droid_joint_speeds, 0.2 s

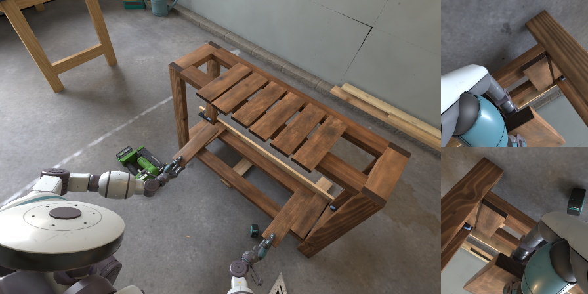R joints 64 51 -55 99 -50 -41 -73, 847 -334 318, 91 0 41, 41 0 -91, 14, tips 21 39 153, 31 73 154, 6 74 154. L joints 62 50 -53 99 -50 -41 -74, 844 333 320, 91 1 42, -42 0 91, 14, tips 22 -39 153, 29 -72 154, 5 -74 153. Torso joints 11. Base. Camera 337 -342 1585, 47 36 -80, 67 -74 6

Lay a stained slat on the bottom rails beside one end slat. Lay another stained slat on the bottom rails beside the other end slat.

[0.21, -0.36, -0.03, -0.67, -0.09, 0.32, 0.09, 1.00, 0.000, 0.000, 0.000, 0.000, 0.000, 0.000, 0.000, 0.000, 0.000, 0.22, -0.36, -0.05, -0.68, -0.17, 0.29, 0.14, 1.00, 0.000, 0.000, 0.000, 0.000, 0.000, 0.000, 0.000, 0.000, 0.000, -0.002, 0.000, 0.000, 0.00]
